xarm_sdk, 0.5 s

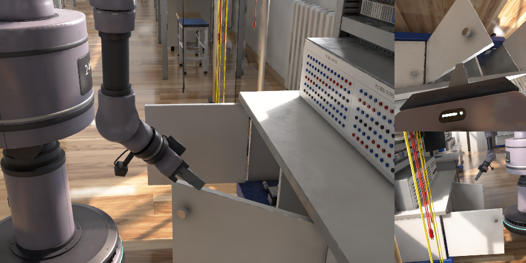R 419 -206 554, 63 28 -72, -37 93 4, 0. Camera 324 -1034 1046, 10 91 -40, 99 -11 1
arm.set_servo_cartesian([419.1, -206.2, 553.9, 177.1, 43.7, -160.5])
arm.set_gripper_position(0)

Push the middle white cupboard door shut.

arm.set_servo_cartesian([417.1, -226.7, 474.0, 180.0, 42.9, -155.9])
arm.set_gripper_position(4)
